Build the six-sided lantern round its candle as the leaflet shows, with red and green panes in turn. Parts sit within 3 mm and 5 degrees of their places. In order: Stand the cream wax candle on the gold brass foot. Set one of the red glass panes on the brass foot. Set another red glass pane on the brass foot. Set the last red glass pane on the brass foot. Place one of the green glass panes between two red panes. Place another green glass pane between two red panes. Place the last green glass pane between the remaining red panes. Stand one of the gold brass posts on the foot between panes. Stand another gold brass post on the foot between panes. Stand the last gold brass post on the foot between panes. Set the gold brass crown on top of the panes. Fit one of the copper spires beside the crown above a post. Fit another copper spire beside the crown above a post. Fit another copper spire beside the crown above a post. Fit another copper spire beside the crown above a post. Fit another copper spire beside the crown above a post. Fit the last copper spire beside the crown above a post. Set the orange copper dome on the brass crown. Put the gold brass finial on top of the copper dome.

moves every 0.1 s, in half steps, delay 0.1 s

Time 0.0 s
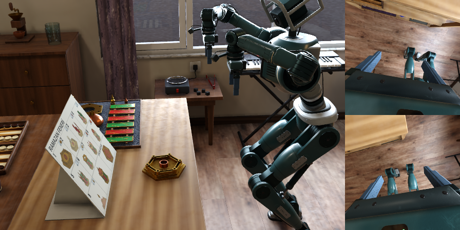C525 R539665757500600499499501600110e567624826 L556666659499600500499500600110e609627608

hold
R500496500 L500496500
R500482500e500482500 L500482500e500482500
R500466500e500464500 L500466500e500464500
R500452500e500454500 L500454500e500454500
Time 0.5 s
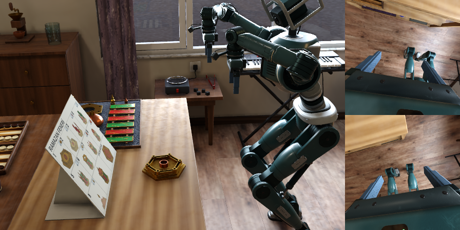C525 R538662757500600499499501600110e567623826 L556663659499600500499500600110e609626608

R500446500e501454498 L500446500e499454502
R500450500e501456498 L500448500e499456502
R500460500e500460500 L500460500e500460500
R500462500e500460500 L500462500e500460500
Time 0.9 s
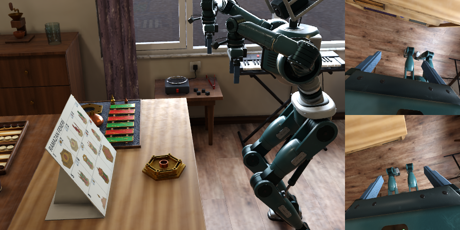C525 R539651757500600499499501600110e567613826 L556652659499600500499500600110e609616608

R500462500e500460500 L500462500e500460500
R500466500e499462502 L500466500e501462498
R500478500e498470503 L500478500e501470498
hold
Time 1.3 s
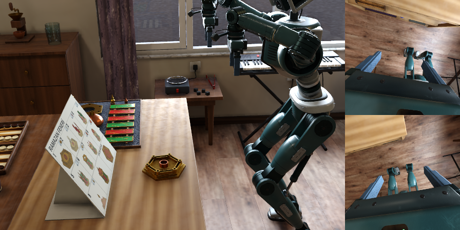C525 R539644757499600499499501600110e567604826 L556645659499600500499500600110e609607608

hold
hold
hold
hold
B501501502
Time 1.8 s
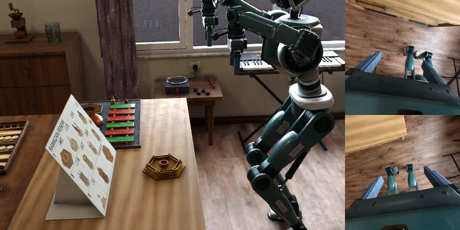C525 R539643757500600499499501600110e567602826 L556644659499600500499500600110e609606608

R500500500 B506505508
B514510516
B522516526
B529522535
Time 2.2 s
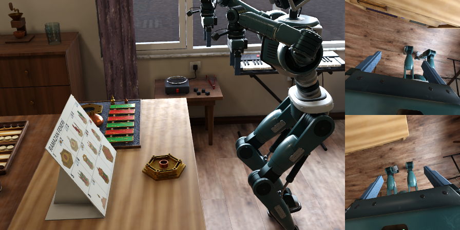C525 R536643753499600499497501600110e562602822 L556644656499600500496500600110e610606605

B535527543
B540531549
B543535554
B546537558
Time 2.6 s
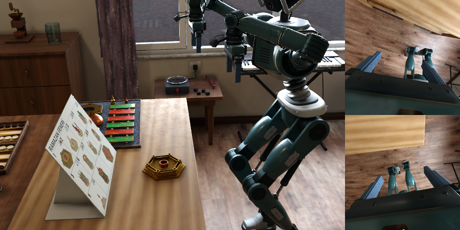C525 R520643729500600499485501599110e538602801 L552644634499600500484500599110e612606591

B548539560
B549539561
B548539560
B546537557
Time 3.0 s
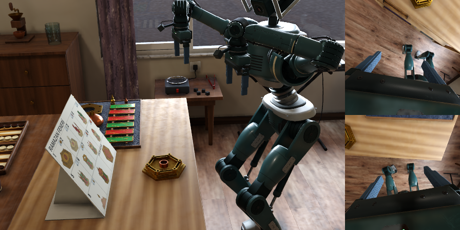C525 R503644690500600499467501594110e508602764 L551644602499600500467500594110e618606570

B543534554
B538531549
B533527542
B528522534
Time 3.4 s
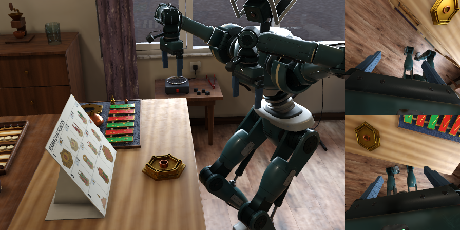C525 R494644652500600499452501588110e486602726 L555644573499600500452500588110e627606553

B522516527
B514510518
B507504508
hold
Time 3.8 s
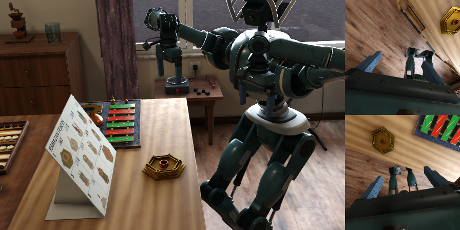C525 R491644632500600499445501584110e478602705 L560645559499600500444500583110e632606545

hold
hold
hold
hold
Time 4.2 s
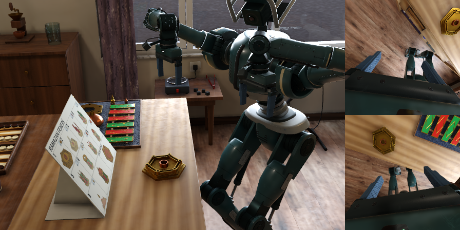C525 R491643632500600499445501583110e478602705 L560644559499600500444500583110e632606545

hold
R482510506499500502460
R461522515498500503460
R432536526495500506460
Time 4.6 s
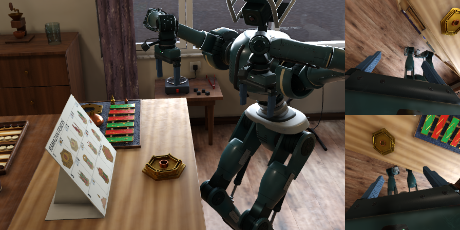C525 R489645633499600499445501583102e477603705 L560644559499600500444500583110e632606545

R411546532493502512460
R400550534491502515460
R395554530489500517467
R394554526488502519500e496532550
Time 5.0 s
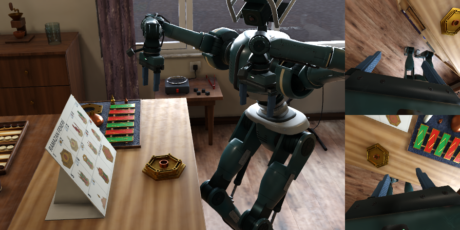C525 R470655639490599493446501584066e475610716 L560644559499600500444500583110e632606545

R392554525488502521500
R392554522488502521500
R391556519487502520500
R391556516487502520500
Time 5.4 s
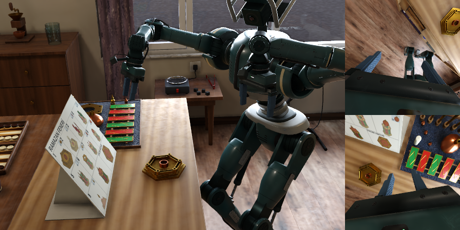C525 R446667645476596485447500585046e474618726 L560644559499600500444500583110e632606545

R391556514487502520500
R391558509488502519500
R398560504489500517500
R416560500490500513500
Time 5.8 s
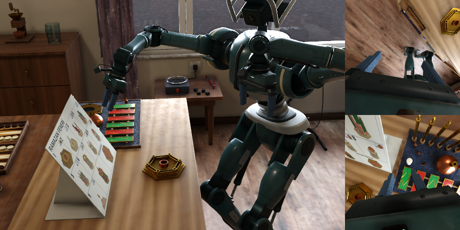C525 R423679648463590478448500585046e473626729 L560644559499600500444500583110e632606545

R438556498493500509500
R465546496495500506500e495512486
R488536496e498510493
R498518496e500504497
